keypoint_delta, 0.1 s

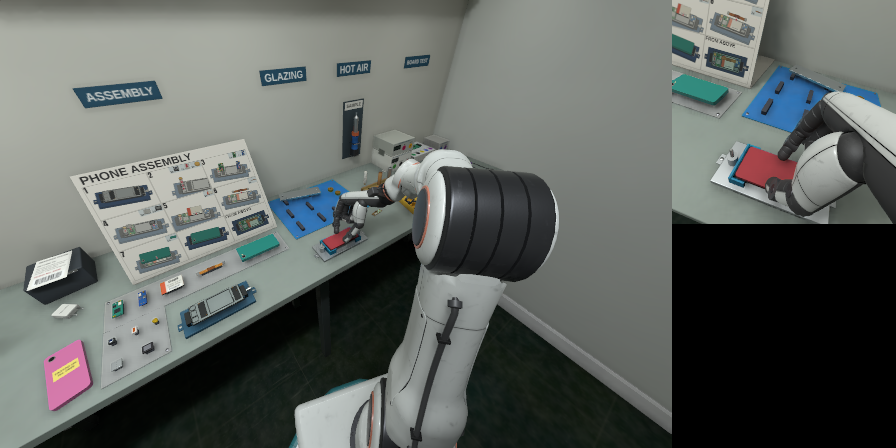R 20 538 581, -34 91 -25, -57 1 82, 15, tips 22 40 176, 22 91 178, 9 63 94, -14 59 84, -31 58 75. Camera 581, 0 65 76, 100 0 0

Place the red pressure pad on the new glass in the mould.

R500500500504500495497500505t500495500i500506501m500500508r500496506l501498508
